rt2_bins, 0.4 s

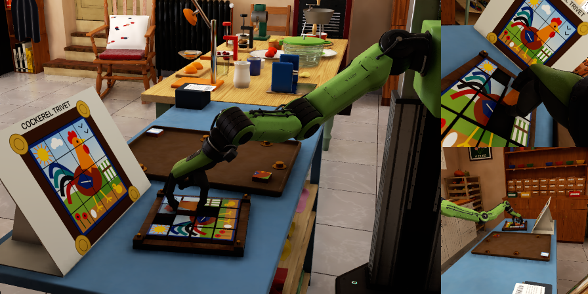R 529 -649 40, 0 -2 -100, 9 -100 2, 40, tips 15 18 124, 24 73 125, 6 73 125, -10 43 56. Base. Camera 1549 -373 605, -91 -18 -37, -19 98 1

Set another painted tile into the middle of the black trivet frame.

0 128 128 128 128 128 128 132 128 118 129 128 135 129 128 135 129 128 128 128 128 128 128
